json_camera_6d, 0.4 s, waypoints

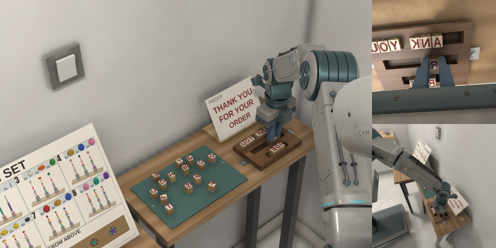R 249 34 1544, 3 76 64, 78 -43 47, 14. Base. Camera 1056, -3 -76 -64
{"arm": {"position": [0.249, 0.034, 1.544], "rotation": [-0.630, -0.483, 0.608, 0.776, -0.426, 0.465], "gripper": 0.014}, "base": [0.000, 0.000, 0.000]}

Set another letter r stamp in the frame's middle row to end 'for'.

{"arm": {"position": [0.249, 0.034, 1.545], "rotation": [-0.630, -0.489, 0.603, 0.776, -0.422, 0.468], "gripper": 0.029}, "base": [0.000, 0.000, 0.000]}
